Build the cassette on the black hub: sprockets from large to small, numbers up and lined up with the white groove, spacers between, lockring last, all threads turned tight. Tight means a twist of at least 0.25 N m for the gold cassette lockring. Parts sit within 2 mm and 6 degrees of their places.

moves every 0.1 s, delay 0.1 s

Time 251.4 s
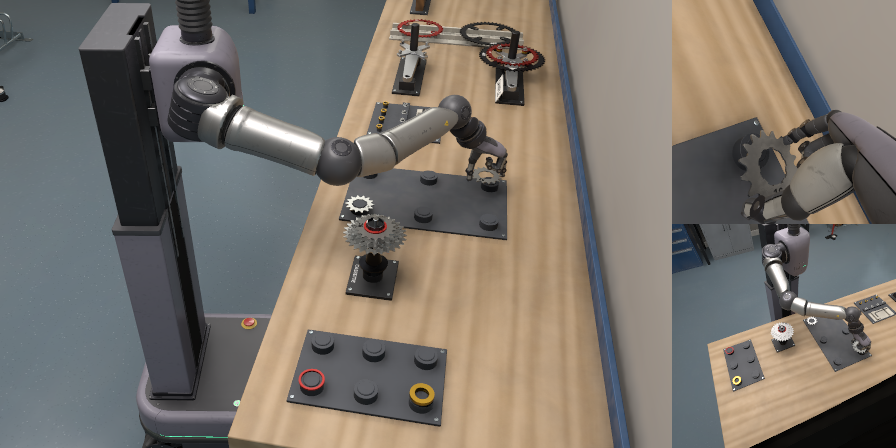C538 R581718567501600500599499514044t513501604i513578606m505537554r492535549e498678520

R440461438500529500500r500501499e469492435
R438461436500530500500e466489440
R437461436499531500500e464487446
R438460435499531501500e462483450
R437461435499531501500e459477453
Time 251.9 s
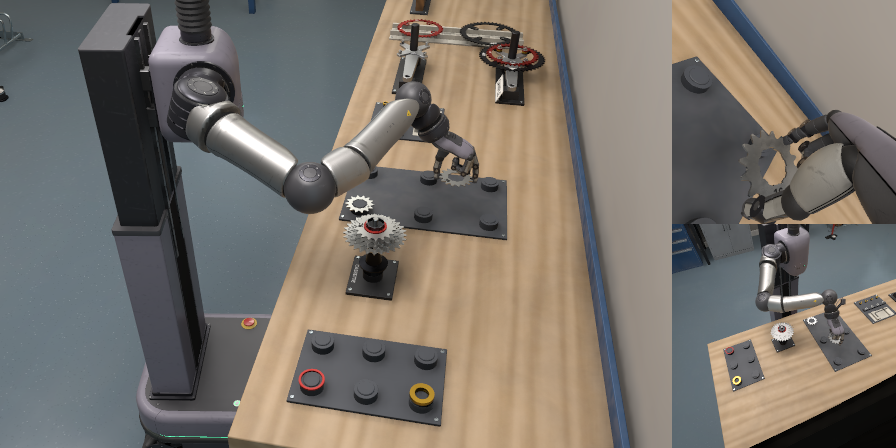C538 R555701540502600500596498471044t513501604i513578606m505537554r492536548e483674491

R437464435500531501500e456472457
R436469434500531501500e449469458
R435475433500532501500
R435484433500531501500t501507500
R437495436500530501500
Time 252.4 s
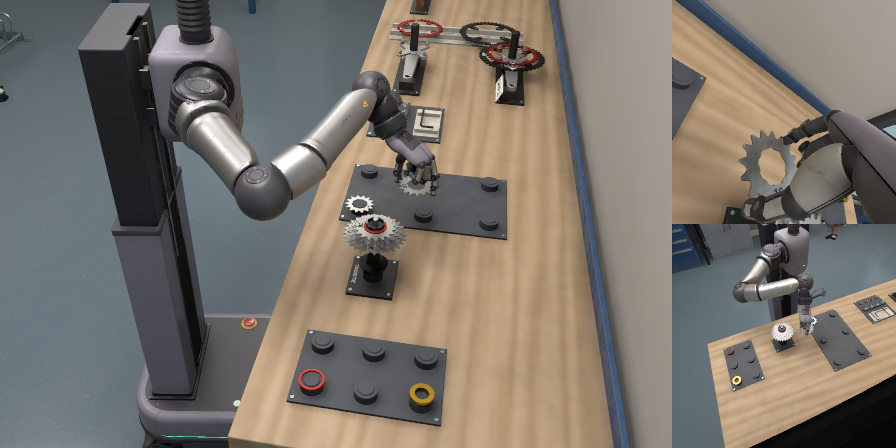C538 R530690513502600499575498434043t513502604i513578606m505537554r492536548e462664474

R447506446499526501500
R461516461499519501500
R476518477500512501500
R489513489500506501500
hold
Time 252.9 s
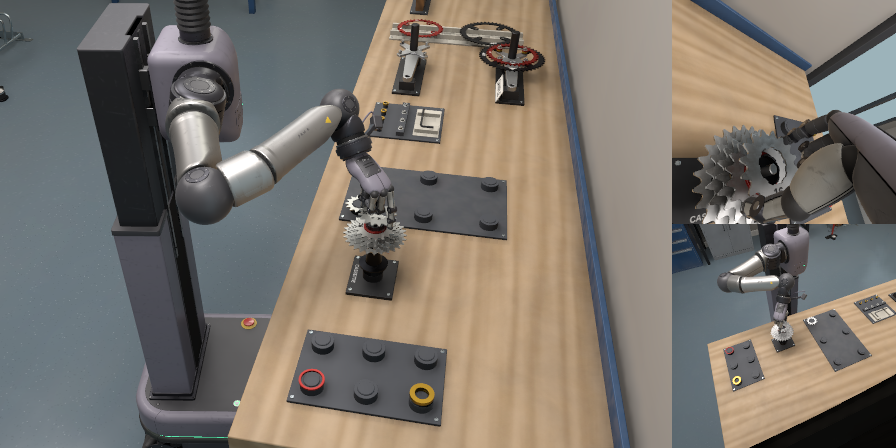C538 R515694498501600499557498418043t513502604i513578606m505537554r492536548e444661468

hold
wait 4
R501500502
hold
hold
hold
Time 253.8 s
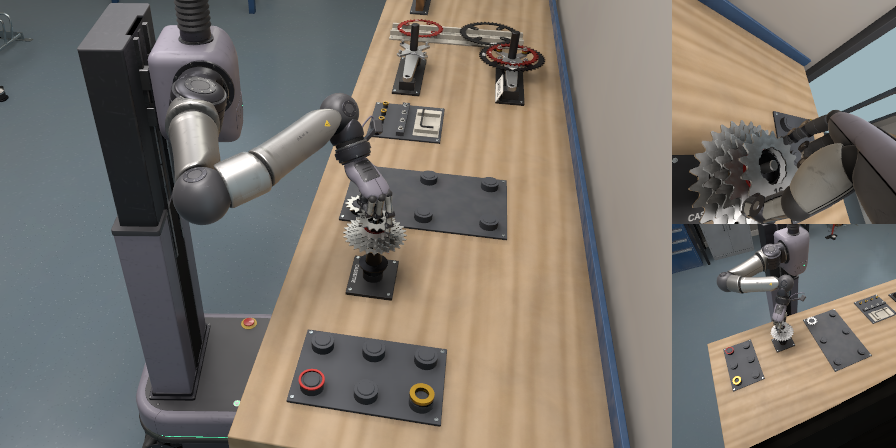C538 R515695498501600499556499417043t513502604i513578606m505537554r492536548e445661468

R499502501499500498500
R499504501499501496500
R499506501
R499505501499500498500
R500504501499500499500
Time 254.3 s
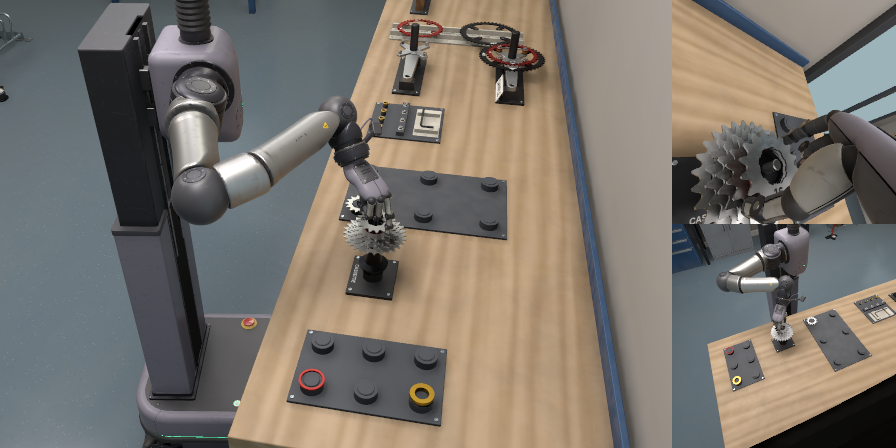C538 R515696498503600498555496417043t513502604i513578606m505537554r492536548e444661468

hold
hold
hold
R499500500
hold
hold
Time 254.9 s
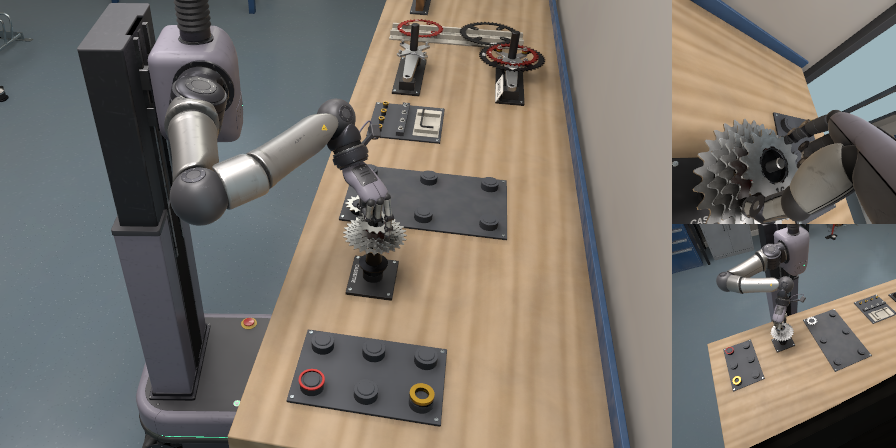C538 R515697497504600497555495417043t513502604i513578606m505537554r492536548e443661468

R499500500
hold
R500499501
hold
hold
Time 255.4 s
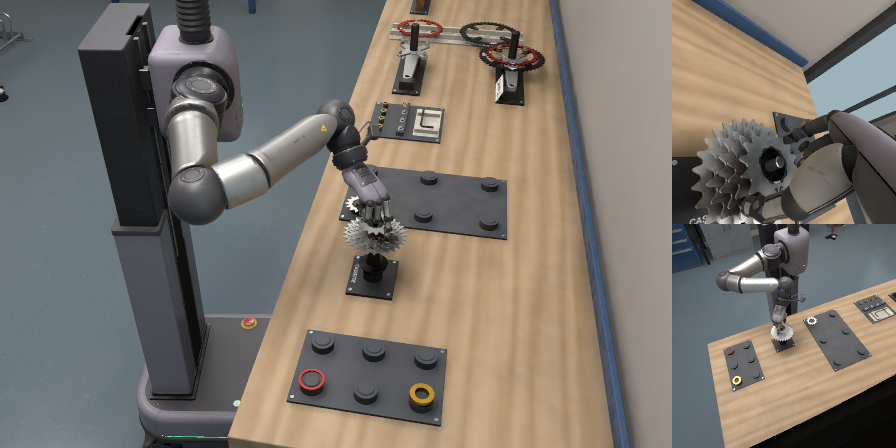C538 R515697497504600497555495417043t514502604i513578606m505537554r492536548e443661468

R500500501t500505501i499495500
Rt500502500i500498500
Rt500499500i500501500
Rt500498500i500502501
Rt500497500i500503500
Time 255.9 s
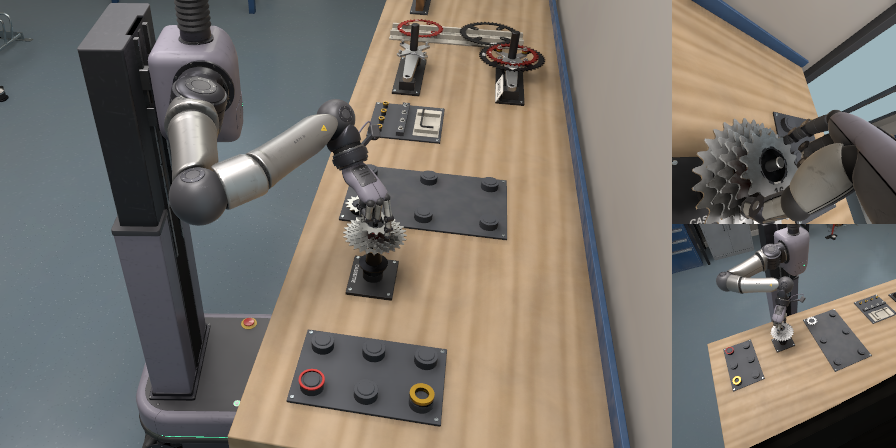C538 R515697497504600497555495417045t514501604i513579605m505537554r492536548e443661468

Rt500496500i500503500
Ri500501500
Rt500497500
R500498501t500499500
R500490501t499498500m500499504r500499503
R500482500t499499500i500501499m500499506r500499505
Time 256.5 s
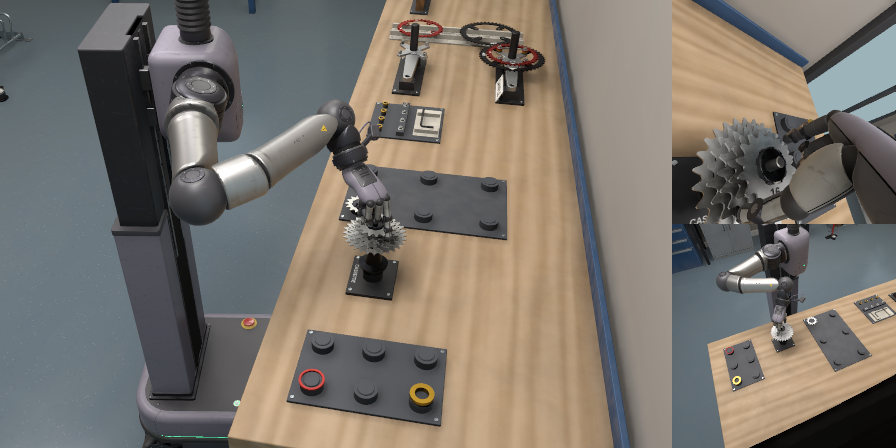C538 R515697497504600497555495417051t514496604i513582606m505537554r492536548e443661468

R498475495m500499506
R495473489m500500504r500499504
R492477483m500500503r500499503
R491484481
R493491485
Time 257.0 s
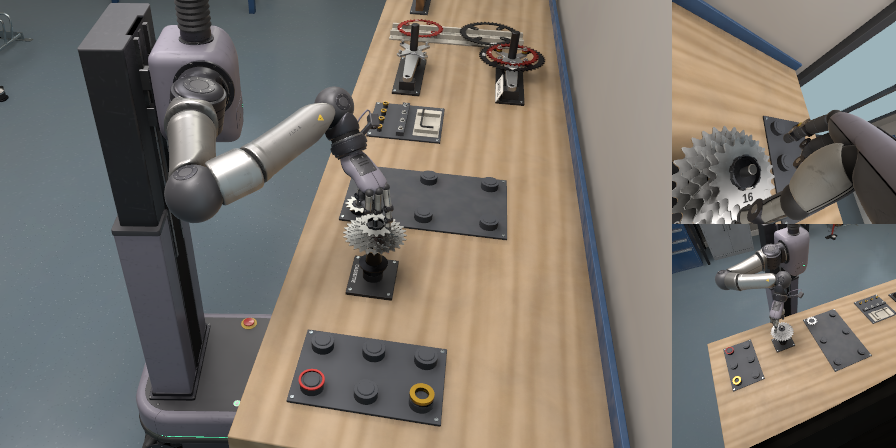C538 R513688494504600497555495417052t513495604i513583605m505536561r492534554e439659467

R496496492
hold
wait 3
Rt500499500i500502500
Rt500497500i500504500
Rt500495499i500505499
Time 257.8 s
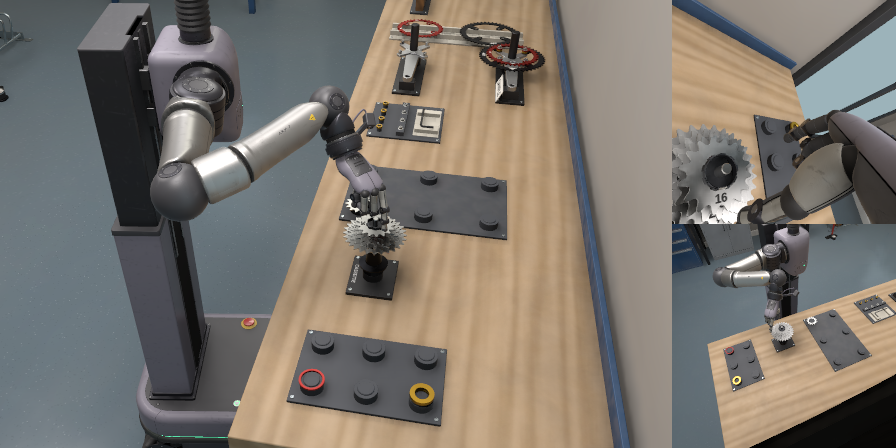C538 R512687490504600497555495417053t513494604i513584605m505536562r492533555e436658467

Ri500504499
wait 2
Rt500499500
hold
R497503495t500508500i500492501
R493509483500499501500t500514496i500488497
R486518466500498501500t500512495i500489495
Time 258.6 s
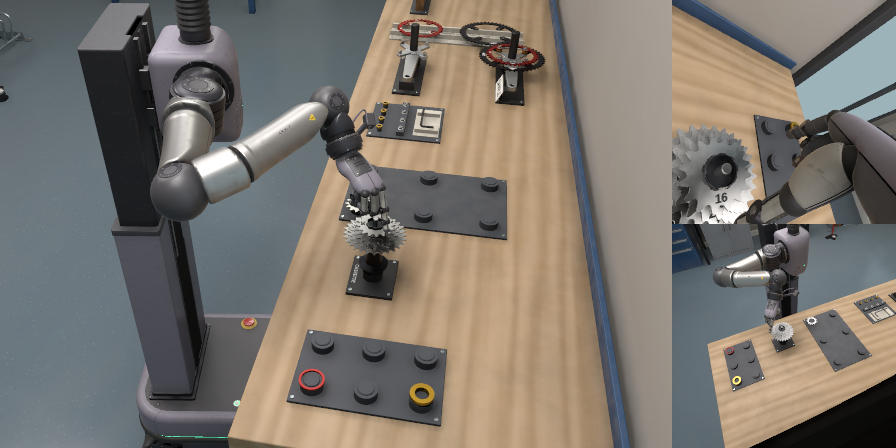C538 R512687490504600497555495417059t512491604i513587604m505536562r492533555e436658467

R479528449501496501500t500512488i500489487
R472535435501495501500t501507498i500497500e432485510
R469539427501494501500t500500499i500499497e434484514
R467541423501494501500t500500498i500500498e446484516
R467542421500494501500t500502497i501496496m500500499e459486515
